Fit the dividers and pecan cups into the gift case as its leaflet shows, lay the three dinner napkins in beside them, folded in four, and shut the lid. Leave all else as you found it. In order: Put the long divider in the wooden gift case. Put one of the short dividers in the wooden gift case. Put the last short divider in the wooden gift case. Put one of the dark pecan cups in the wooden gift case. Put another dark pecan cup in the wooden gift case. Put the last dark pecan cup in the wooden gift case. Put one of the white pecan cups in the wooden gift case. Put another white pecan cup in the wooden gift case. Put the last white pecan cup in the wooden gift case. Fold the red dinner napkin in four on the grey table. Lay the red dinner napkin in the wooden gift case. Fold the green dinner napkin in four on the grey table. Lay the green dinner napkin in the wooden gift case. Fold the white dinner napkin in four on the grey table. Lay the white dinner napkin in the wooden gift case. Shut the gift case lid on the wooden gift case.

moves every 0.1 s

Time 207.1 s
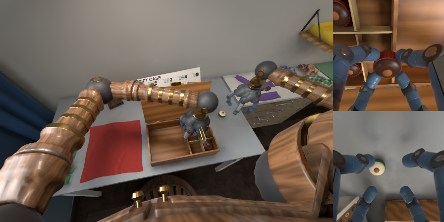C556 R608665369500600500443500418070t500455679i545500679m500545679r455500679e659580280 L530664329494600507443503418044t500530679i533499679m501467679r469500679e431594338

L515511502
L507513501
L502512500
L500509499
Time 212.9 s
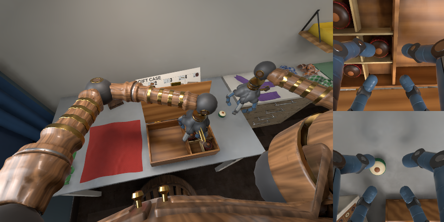C556 R607666370500600500443500418070t500455679i545500679m500545679r455500679e658580280 L527663328495600508443504418068t500544679i544500679m500456679r456500679e429595338

R497500500 L469482494e473494500
R496500501 L462489494499499500500e464497497
R496501501 L457495493498499500500e459500494
R496501501 L456497494498500500500e457502491
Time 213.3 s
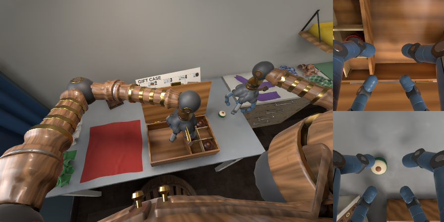C556 R606666371500600500443500418070t500455679i545500679m500545679r455500679e658581282 L513659326496600508443504418068t500544679i544500679m500456679r456500679e412593336

R497501500 L456499494e456501489
R497501500 L456499493498500500500e456499487
R497501501 L456499493e456498485
R496500501 L456499493499500500500
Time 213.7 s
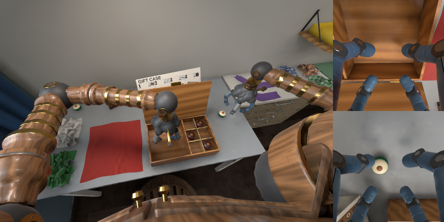C556 R605667371500600500443500418070t500455679i545500679m500545679r455500679e658582283 L493659324497600506443503418068t500544679i544500679m500456679r456500679e392593330

R496500501 L456500493498500500500
R496501500 L456499493
R497501500 L455499494498500500500e456494474
R497501501 L455499493e455493471
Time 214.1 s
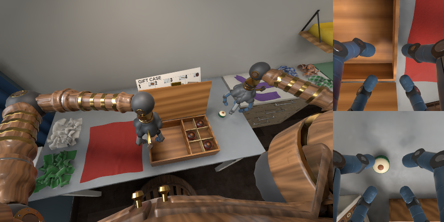C556 R604668372500600500443500418070t500455679i545500679m500545679r455500679e658582284 L471658321499600503443502418068t500544679i544500679m500456679r456500679e371592319

R496501501 L456499493499500500500e458493469
R496501501500499500500 L456499493499500500500e459492466
R497500501 L456499493498500500500e461491463
R497500501 L456499494e463491461
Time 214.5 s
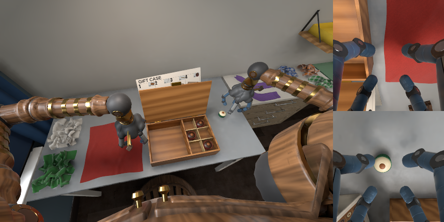C556 R602669373500600500443500418070t500455679i545500679m500545679r455500679e657583286 L452658318500600502443501418068t500544679i544500679m500456679r456500679e352589303

R497501500 L457499497499500500500e466490460
R497501500 L458499501499500500500e470489461
R497501501 L460500509499499500500e476488466
R496502501 L461501517
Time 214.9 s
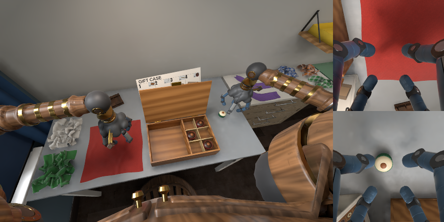C556 R602670374500600500443500418070t500455679i545500679m500545679r455500679e657584287 L434658321500600501443500418068t500544679i544500679m500456679r456500679e338584285

R496501501 L463500522
R496501501 L463500524
R497501500 L463500524
R497501500 L464501523
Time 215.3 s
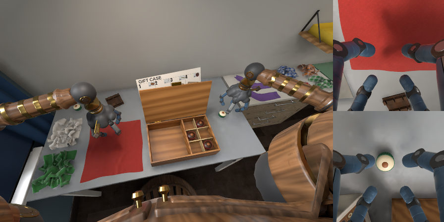C556 R600671375500600500443500418070t500455679i545500679m500545679r455500679e656584288 L418659332500600500443500418068t500544679i544500679m500456679r456500679e332580274

R497501500 L463501524
R497501500 L463500524e495490491
R497501501 L464500524
R498501501 L464500524
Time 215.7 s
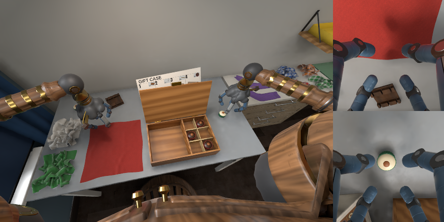C556 R599672376500600500443500418070t500455679i545500679m500545679r455500679e656585289 L402659343500600500443500418068t500544679i544500679m500456679r456500679e330577269

R498502500 L463501523
R497502500 L463500523
R497501500 L464500524
R498501500 L464500524e501496504
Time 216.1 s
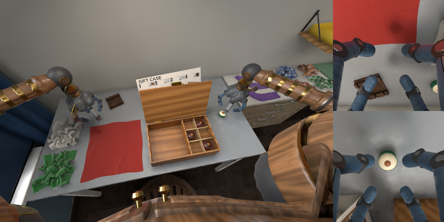C556 R598673376500600500443500418070t500455679i545500679m500545679r455500679e655586290 L386659355500600500443500418068t500544679i544500679m500456679r456500679e329576267

R499502500 L464501523e501494505
R499502500 L464500523
R498502499 L464500524
R498502499 L464500524
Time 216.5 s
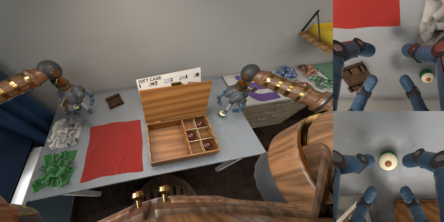C556 R598674376500600500443500418070t500455679i545500679m500545679r455500679e655587291 L369660366500600500443500418068t500544679i544500679m500456679r456500679e329575269

R499502500 L463500524
R500503500 L464501524
R499503499 L465503523e506499515
R499502499 L465505522e507500517
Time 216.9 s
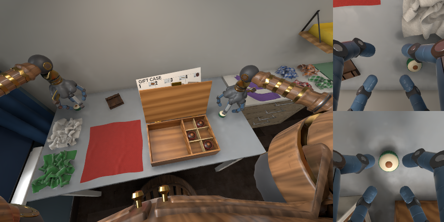C556 R598676376500600500443500418070t500455679i545500679m500545679r455500679e655588291 L355661375501600500443500418068t500544679i544500679m500456679r456500679e332575274

R499502499 L465509522e509504519
R500503499 L465513522
R500503499 L466514521
R499503499 L467515520
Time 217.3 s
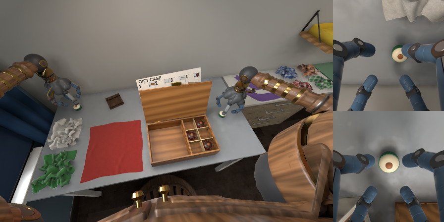C556 R597678376500600500443500418070t500455679i545500679m500545679r455500679e655589291 L338667387501600500443500418068t500544679i544500679m500456679r456500679e336578282

R499503499 L472517517
R500502499 L480519513
R500501499 L490520507
R500501499 L496518502e507507510
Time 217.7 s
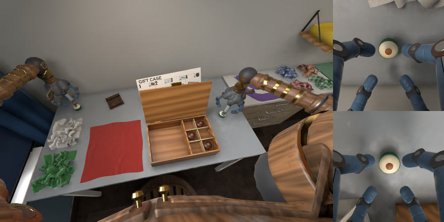C556 R597679376500600500443500418070t500455679i545500679m500545679r455500679e654589291 L330676392501600500443500418068t500544679i544500679m500456679r456500679e341583289

R500501499 L500514500e505505507
L500508499
hold
hold
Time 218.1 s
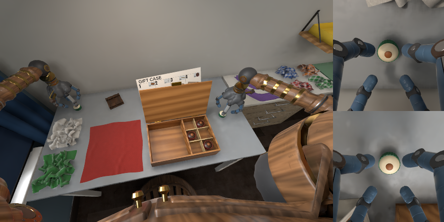C556 R597679377500600500443500418070t500455679i545500679m500545679r455500679e654589291 L330679392500600500443500418068t500544679i544500679m500456679r456500679e342584290

hold
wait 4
R500502498 L501502499
R500504498 L501505499
R500509498 L500509498
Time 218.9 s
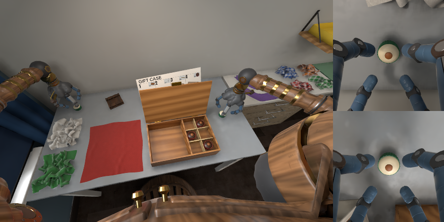C556 R597680376500600500443500418070t500455679i545500679m500545679r455500679e654590291 L330681392500600501443500418068t500544679i544500679m500456679r456500679e342585290

R499513498 L500512499
R499516498 L501516499
R499518498 L501518499
R499517498 L500517499
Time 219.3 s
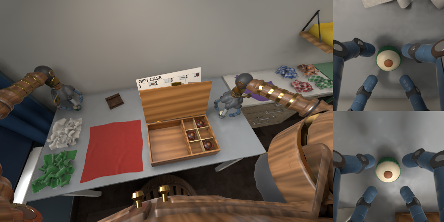C556 R597688376500600500443500418070t500455679i545500679m500545679r455500679e653594291 L330688392500600500443500418068t500544679i544500679m500456679r456500679e344589291

R500514499 L500514499
R500510499 L500510498500500500500
R500506498 L500505499
L500501499
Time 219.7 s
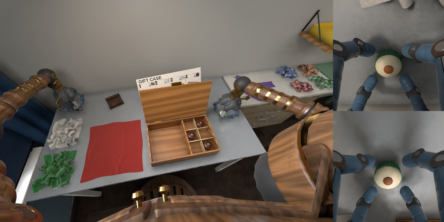C556 R597692376500600500443500418070t500455679i545500679m500545679r455500679e652597290 L330692392500600500443500418068t500544679i544500679m500456679r456500679e346592292

hold
hold
hold
Rt500506500i495500500m500495500r505500500 Lt500495500i495500500m500505500r505500500
hold
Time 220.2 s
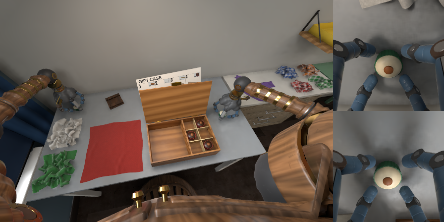C556 R597692376500600500443500418064t500459679i543500679m500543679r458500679e652597290 L330692392500600500443500418063t500541679i542500679m500458679r458500679e345592292

Rt500506500i495500500m500495500r505500500 Lt500495500i495500500m500505500r505500500
Rt500506500i494500500m500495500r505500500 Lt500495500i495500500m500505500r505500500
Rt500505500i495500500m500495500r505500500 Lt500495500i495500500m500505500r505500500
Rt500505500i494500500m500495500r505500500 Lt500495500i495500500m500506500r505500500
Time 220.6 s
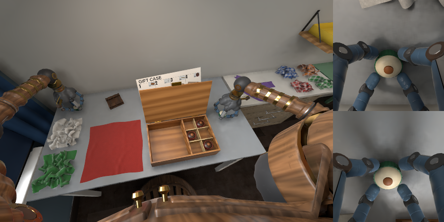C556 R597692376500600500443500418051t500466679i536500679m500537679r464500679e652597290 L330692392500600500443500418050t500535679i536500679m500464679r464500679e345592292

Rt500506500i494500500m500494500r505500500 Lt500495500i494500500m500506500r505500500
Rt500506500i494500500m500494500r505500500 Lt500495500i494500500m500506500r505500500
Rt500500499i494500500m500499500r501500500 Lt500499499i498500499m500502499r501500499
Rt500503498i496500498m500496498r504500498 Lt500496498i494500497m500507497r506500497
Rt500507497i493500496m500491496r509500496 Lt500493496i490500494m500511494r510500495
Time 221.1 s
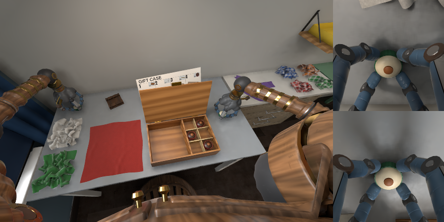C556 R597692376500600500443500418047t500468679i532500680m500534680r466500680e652597290 L330692392500600500443500418046t500533679i533500679m500467679r467500679e345592292

Rt500510496i489500494m500487494r513500494 Lt500491496i487500494m500513494r512500495
Rt500510496i488500494m500486494r513500494 Li488500495
Rr513500495 Lm501512495
Ri489500495m500487495 Li489500496
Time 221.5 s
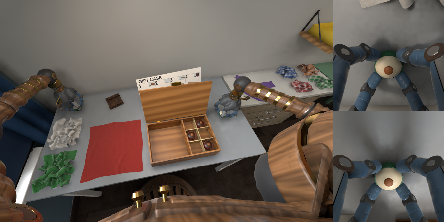C556 R597692376500600500443500418044t500470679i531500678m500533679r467500679e652597290 L330692392500600500443500418045t500532679i532500678m499468679r467500678e345592292

hold
hold
hold
R500498500 L500497499
R500496499 L500494499
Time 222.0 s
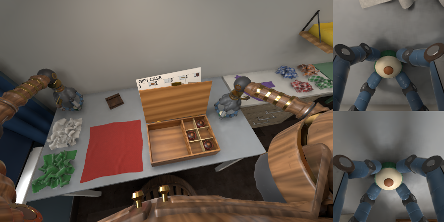C556 R597692376500600500443500418044t500470679i531500678m500533679r467500679e652597290 L330692392500600500443500418045t500532679i532500679m500468679r468500678e345592292

R500493499e500495504 L500490499
R500491499e501493504 L500486498
R500488499 L500481498e497488502
R500485499 L501477499
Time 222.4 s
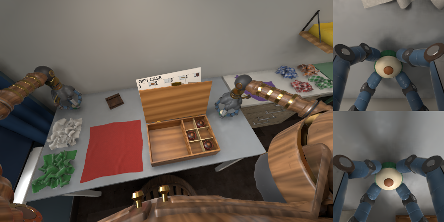C556 R597689376500600500443500418044t500470679i531500678m500533679r467500679e653594291 L330686392500600500443500418045t500532679i532500679m500468679r468500678e343588291

R500481499 L501472499
R500479499 L502471497
R500478499 L508473494
R499477498 L515478489
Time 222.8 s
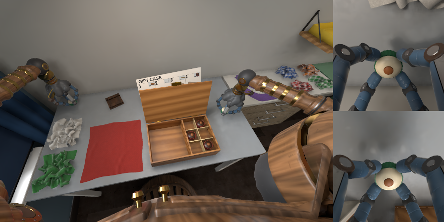C556 R597680376500600500443500418044t500470679i531500678m500533679r467500679e654590290 L332674391500600501443500418045t500532679i532500679m500468679r468500678e340582288

R499477498 L522485484e491490487
R499479496 L526490481
R497482492 L529492479
R495486487 L530493479
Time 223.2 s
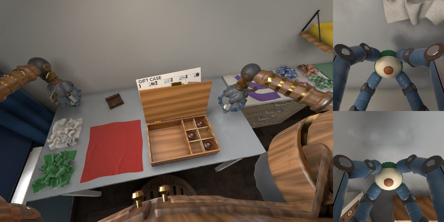C556 R596671374500600500443500418044t500470679i531500678m500533679r467500679e656586289 L343669383499600501443500418045t500532679i532500679m500468679r468500678e335579280

R493490483 L530493479
R492492480500500499500 L530492479i489501495r511499495e495496490
R491493478 L530492479
R491494478500500499500 L529493479
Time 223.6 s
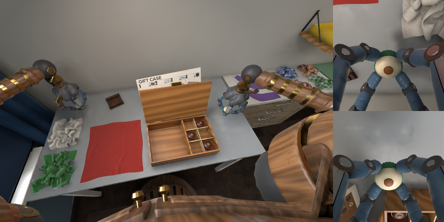C556 R593667366501600501443501418044t500470679i531500678m500533679r467500679e658584285 L356666374499600501443500418045t500532679i532500679m500468679r468500678e332578274

R491494478 L530493479
R491494478500500499500e502495496 L530493479
R491494478 L529493479
R491494479499500499500 L529493479e498497496
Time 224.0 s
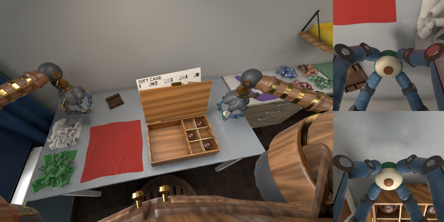C556 R589665357503600501443503418044t500470679i531500678m500533679r467500679e659583281 L370663365499600501443500418045t500532679i532500679m500468679r468500678e330577269

R490494479499500499500 L530493479e499496499
R489495480500500499500 L530493479e500499500
R487497482 L530495479
R484498483i489499496 L530497479
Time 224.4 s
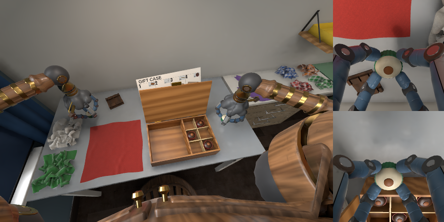C556 R584663348505600501443504418044t500470679i531500678m500533679r467500679e659582280 L383660356499600501443500418045t500532679i532500679m500468679r468500678e329576268

R482498486 L530499479e501500503
R480499488 L530499479e502500505
R479500489 L530499479
R479501489 L530500478
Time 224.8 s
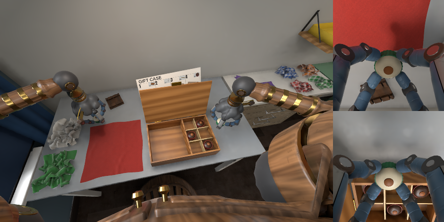C556 R575663343505600501443504418044t500470679i531500679m500533679r467500679e658585284 L397660347499600501443500418045t500532679i532500679m500468679r468500678e329577268

R478501488 L530500478
R479500488 L529499479
R479500489 L529499479
R479501489 L530499478
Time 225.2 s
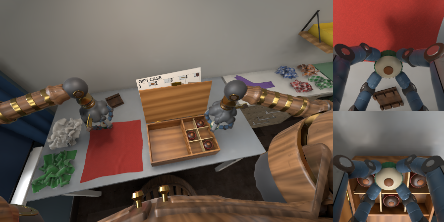C556 R566664338505600501443504418044t500470679i531500679m500533679r467500679e655588290 L410660338500600501443500418045t500532679i532500679m500468679r468500678e331580271

R479501489 L530499478e506504513
R480501490 L530500479e507504515
R483503491 L529500479r510500496
R486506492 L527499480
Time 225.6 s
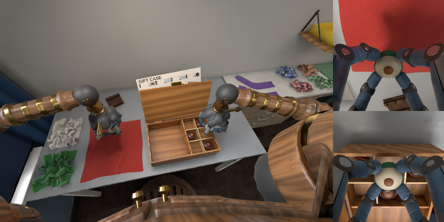C556 R557665334505600501443503418044t500470679i531500679m500533679r467500679e651592297 L423660329500600501443500418045t500532679i532500679m500468679r468500678e333582276

R490508494 L523499483
R494509496 L519500486
R497508498 L515500488
R498507499 L512499491
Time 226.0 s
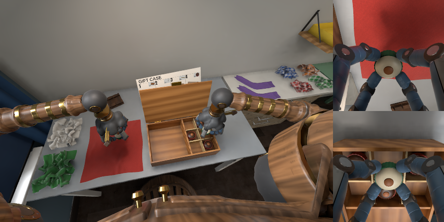C556 R554669333505600501443503418044t500470679i531500679m500533679r467500679e649595299 L432660323500600500443500418045t500532679i532500679m500468679r468500678e336585281

R499504499 L508499494
R500502498 L504500496
L502500497
hold
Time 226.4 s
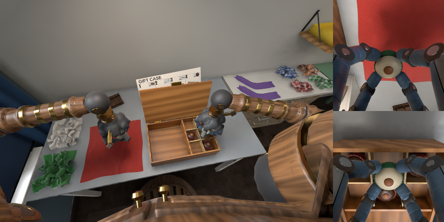C556 R554670333504600501443503418044t500470679i531500679m500533679r467500679e649596298 L435660321500600500443500418045t500532679i532500679m500468679r468500678e338586283

hold
hold
L499499499
hold
L499499499
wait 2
R499501499
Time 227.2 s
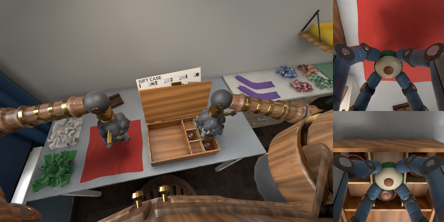C556 R554670333504600501443503418044t500470679i531500679m500533679r467500679e649596299 L434660321500600500443500418045t500532679i532500679m500468679r468500678e337586283

R499502499
R500503499
R500505500
R499507500
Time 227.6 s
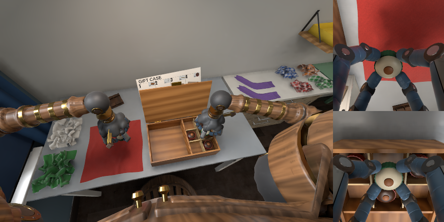C556 R554672333504600501443503418044t500470679i531500679m500533679r467500679e649597298 L434660321500600500443500418045t500532679i532500679m500468679r468500678e338586283

R499507499
R500507499
R500508499
R500507499
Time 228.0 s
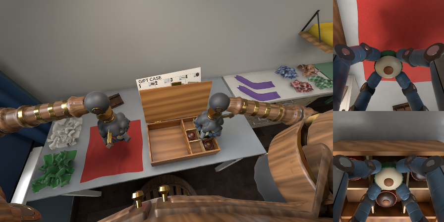C556 R553676333504600501443503418044t500470679i531500679m500533679r467500679e648599298 L434660321500600500443500418045t500532679i532500679m500468679r468500678e338586283

R500505499
R500504499
hold
R499500499
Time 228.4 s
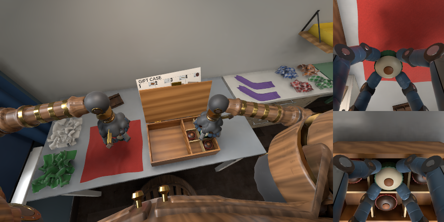C556 R554678333504600501443503418044t500469679i531500679m500533679r467500679e648599298 L434660321500600500443500418045t500532679i532500679m500468679r468500678e337586283

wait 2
Rt500507497i491500496m499490496r509500496 Lt500491496i489500495r510501496
Rt500502499i497500499m500497499r503500499
Rt500499500i501500500m500501500r499500500
Rt500499500i501500500r499500500
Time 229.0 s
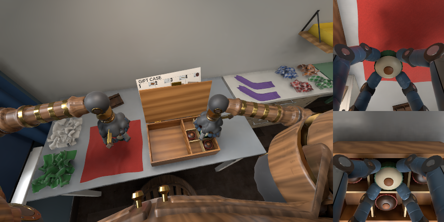C556 R553678333504600501443503418046t500468679i532500679m501533679r467500679e648599298 L434660321500600500443500418044t500532678i532500678m500468679r468500678e337586283

Rt500499500i502500500m500502500r498500500
Rt500498500i503500500m500503500r497501500
Rt500494499i506500500m499507500r493501500
Ri507500500m499508500r492501500
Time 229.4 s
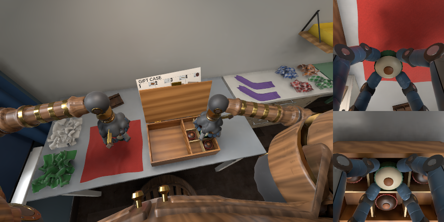C556 R553678333504600501443503418050t500465679i533500678m501534678r466499678e648599298 L434660321500600500443500418044t500532678i532500678m500468679r468500678e337586283

Rt500497500i508500500m499509501r492502501
Ri508499501m498508502r492502502
Rm498508502r492502502
R499499499i508498502m498509502
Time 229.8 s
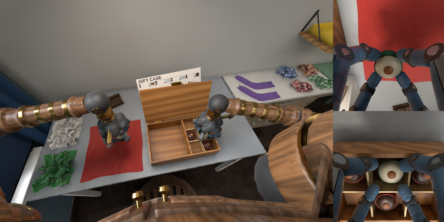C556 R554678333505600501443503418055t500462679i536502677m501537677r463499677e648599298 L434660321500600500443500418044t500532678i532500678m500468679r468500678e337586283

R499498498t500499500m497509503r491502503
R499498498t500499500i508497503m497509503r491502503
Rr491502503
Ri506497502m498505502r495502502
Rt500503499i501498500m499500500r500501500
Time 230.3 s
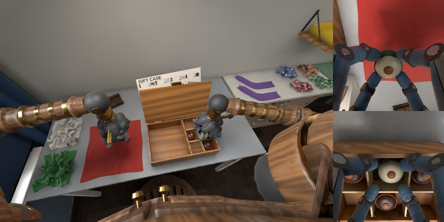C556 R554677333505600501443504418057t500461679i537502678m501538678r462500678e648599298 L434660321500600500443500418044t500532678i532500678m500468679r468500678e337586283

Rt500506498i495498498m499495498r506501498
Rt500499500i502498501m499501501r499501501
R500499499500500500500t500497501
R500499499
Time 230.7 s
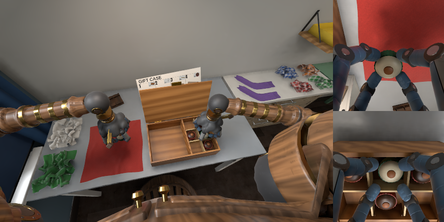C556 R554677333505600501443503418054t500462678i536500678m501536678r464500678e648599298 L434660321500600500443500418044t500532678i532500678m500468679r468500678e337586283

R499496499m499503502r496500501e499498501 L499497499e500495501
R499490499m499503502r496500501e499492500 L499491499e500488501
R500483499e499484501 L500483499e501482501
R500477499m500500499r500501500e500479502 L500477499e500479501
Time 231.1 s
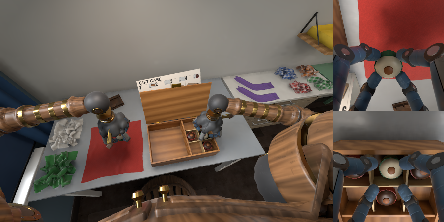C556 R554677333505600501443503418058t500462679i538500679m500539680r461500679e648599298 L434660321500600500443500418044t500532678i532500678m500468679r468500678e337585283

R500474499m500499499r501500500e500478502 L500474499e500478501
R500476499e500478502 L500475499e500479501
R500479499e499480502 L500479499e500480501
R499481499e499482501 L500482499e500482500
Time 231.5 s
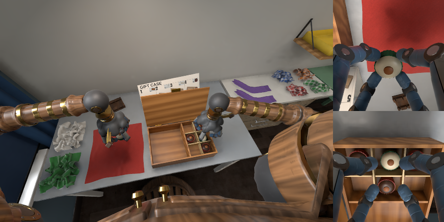C556 R554676333505600501443503418057t500462679i538500679m500538679r462500679e648597298 L434659321500600500443500418044t500532678i532500678m500468679r468500678e337583283

R499479499e499480501 L500479499e500480500
R500478499e499478501 L500478498e500478500
R500481499e499480501 L500480498e500480500
R500487499e499484500 L500486499e501484500
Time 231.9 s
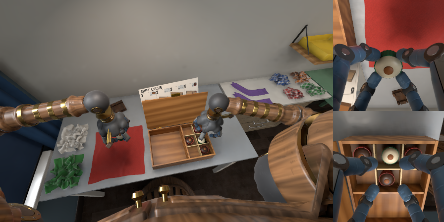C556 R553676333505600501443503418057t500462679i538500679m500538679r462500679e648599298 L434659321500600500443500418044t500532678i532500678m500468679r468500678e337585283

R500494499 L499494499
hold
Li489501496r510499496
hold
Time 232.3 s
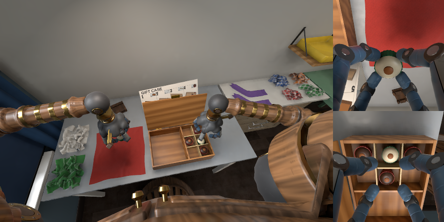C556 R554678333505600501443503418057t500462679i538500679m500538679r462500679e648599298 L434661321500600500443500418044t500532678i532500678m500468679r468500678e337585283

hold
R502499499t500497500i503500500m500503500r497500500 L501500498
R504499500t500496500i504500500m500504500r496500500 L503500498
R508499503 L506501498
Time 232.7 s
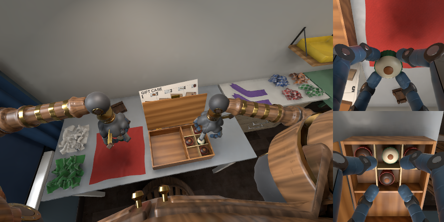C556 R554678333505600501443503418062t500459679i541500679m500540679r460500679e649599297 L435661321500600500443500418044t500532678i532500679m500468679r468500678e338586283

R512499505 L509502497
R517499506500500501500 L512504497
R521499508 L515505496
R526499510500500501500 L519506495499500500500
